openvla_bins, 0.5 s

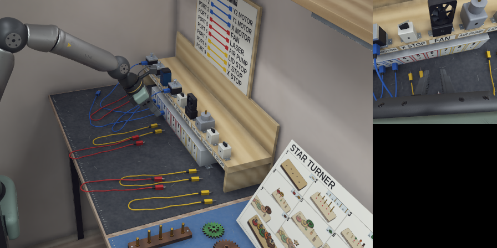R -107 -48 1718, 52 62 60, 28 53 -80, 23. Camera 1025, 4 -84 -54

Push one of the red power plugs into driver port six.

129 206 71 127 146 141 53
